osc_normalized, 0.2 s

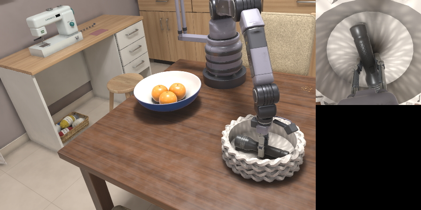R 440 337 31, 0 0 -100, 100 1 0, 28. Camera 1157 557 678, -64 -56 -52, -58 80 -15

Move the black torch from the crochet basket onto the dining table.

[0.001, 0.001, 0.102, 0.000, 0.000, 0.000, 1.00]
